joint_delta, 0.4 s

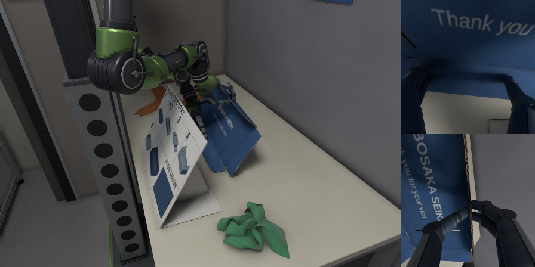R joints -43 -26 115 -9 -81 47, 368 -89 196, 79 -6 -61, 61 -4 79, 0, tips 0 -5 144, 12 11 146, -12 10 146. L joints -37 -21 85 43 -38 89, 286 35 20, 26 0 -97, -7 -100 -2, 125, tips 0 71 146, 12 -70 146, -12 -71 146. Torso joints 843. Base. Camera -3 -937 625, 24 81 -53, 95 -30 -4

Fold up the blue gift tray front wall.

R622592431575421371500t500507496i500494497m500494497 L506501490525504474485t500499500i500500501m500515504 B500500500
